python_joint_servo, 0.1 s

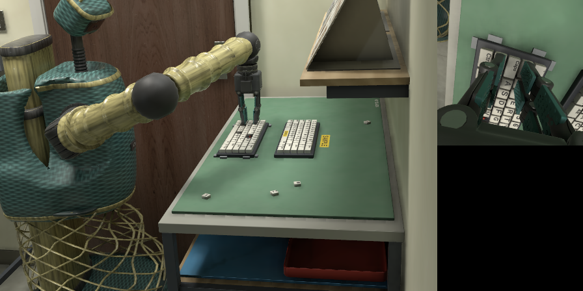R joints 119 41 83 112 -66 -93 -14, 629 -94 49, 0 0 -100, 100 -9 0, 25. Torso joints 359. Base. Camera 805 -1936 600, -14 93 -33, 99 13 -7
arm.servo_j([2.070, 0.713, 1.444, 1.960, -1.146, -1.618, -0.252])
arm.gripper.move(0.025)
torso.move(0.359)
base.move(0.000, 0.000, 0.000)

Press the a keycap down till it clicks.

arm.servo_j([2.073, 0.716, 1.448, 1.957, -1.139, -1.615, -0.255])
arm.gripper.move(0.022)
